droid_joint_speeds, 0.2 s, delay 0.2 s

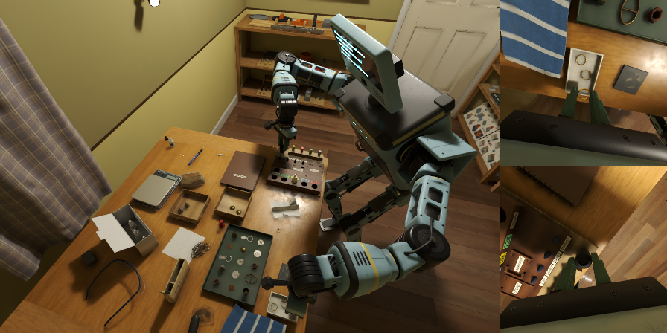R joints 140 42 -102 123 97 -82 65, 436 -161 47, 0 0 -100, 25 -97 0, 29. L joints 125 51 -85 58 87 -94 -26, 631 484 47, 0 1 -100, -54 -84 -1, 22. Torso joints 261. Base. Camera 806 665 843, -17 -67 -72, -97 25 0

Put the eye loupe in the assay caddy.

[0.20, 0.10, 0.09, -0.01, 0.24, -0.14, -0.09, 0.77, 0.21, 0.07, 0.03, 0.50, 0.10, -0.23, 0.06, 0.85, 0.000, 0.000, 0.000, 0.00]
